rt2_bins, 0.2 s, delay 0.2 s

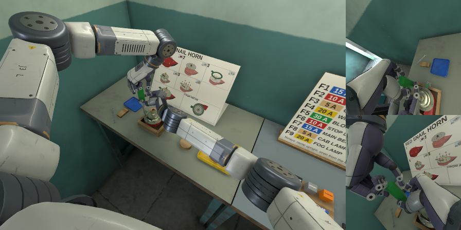R 553 369 164, -5 95 -31, 100 5 0, 11, tips 15 28 124, 15 64 125, 7 45 63, -10 43 56, -22 42 51. L 553 374 207, 0 0 -100, 57 -82 0, 24, tips 15 -19 124, 15 -74 125, 6 -43 74, -10 -40 66, -22 -40 59. Base. Head 24 48. Camera 121 33 644, 61 27 -74, 41 -91 0

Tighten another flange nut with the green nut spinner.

0 128 128 128 128 128 128 216 128 122 129 127 134 129 128 128 128 128 128 128 128 128 128 128 128 128 128 128 128 217 128 126 128 128 131 128 128 128 128 128 128 128 128 128 128 128 128 128 128 128
